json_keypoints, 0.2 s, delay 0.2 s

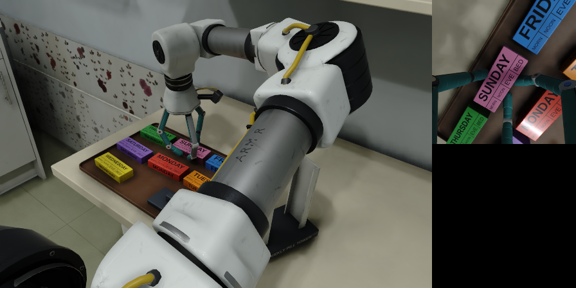R 643 81 820, 16 0 -99, -99 6 -16, 36, tips 0 -33 199, 14 15 197, -14 15 197. Camera 50 -319 1337, 72 39 -57, 50 -87 4
{"arm": {"points": [623.8, 81.7, 938.1, 670.6, 79.9, 824.1, 615.2, 83.1, 815.1], "thumb": [0.0, -32.7, 199.0], "index": [13.9, 15.1, 196.6], "middle": [-13.8, 15.1, 196.6]}}

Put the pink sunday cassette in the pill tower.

{"arm": {"points": [622.4, 80.0, 953.7, 663.7, 79.6, 839.2, 623.1, 81.6, 832.0], "thumb": [0.0, -13.5, 194.3], "index": [4.8, 2.6, 192.8], "middle": [-4.4, 2.7, 191.8]}}
